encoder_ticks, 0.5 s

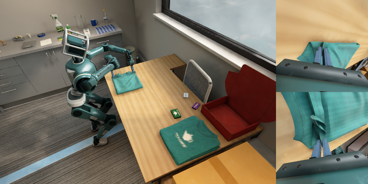R joints 100 -23 -105 78 -72 100 98, 301 105 812, 0 -46 -89, 1 -89 46, 8. L joints 86 39 -91 84 -70 66 -140, 530 109 813, 0 -50 -87, 1 -87 50, 6. Torso joints 259. Base. Camera 224 -1325 1820, 17 72 -67, 95 -30 -8
3190,1782,851,2938,1223,3191,3160,8,3025,2493,1013,3003,1247,2795,456,6,259,0,0,2048

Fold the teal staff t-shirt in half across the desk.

3194,1789,855,2951,1221,3187,3166,34,3027,2496,1013,3010,1244,2791,460,30,259,0,0,2048
